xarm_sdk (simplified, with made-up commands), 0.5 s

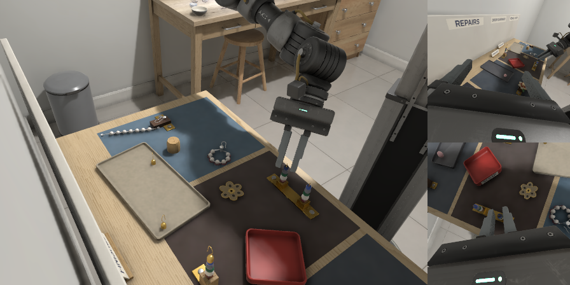R 386 -170 67, 60 16 -79, 27 -96 0, 18. L 604 259 214, 24 -94 -24, -97 -23 -7, 110. Base. Camera 842 -10 507, -61 -46 -65, -63 77 4
right.set_servo_cartesian([385.9, -170.3, 67.5, 179.9, -38.2, 15.7])
right.set_gripper_position(140)
left.set_servo_cartesian([604.3, 259.0, 213.9, -163.8, -75.7, -92.2])
left.set_gripper_position(850)
base.move(0.0, 0.0, 0.0)

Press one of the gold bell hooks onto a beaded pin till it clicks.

right.set_servo_cartesian([394.1, -173.3, 91.3, 180.1, -39.0, 17.1])
right.set_gripper_position(139)
left.set_servo_cartesian([604.3, 258.9, 213.9, -163.8, -75.7, -92.2])
base.move(0.1, 0.0, 0.0)
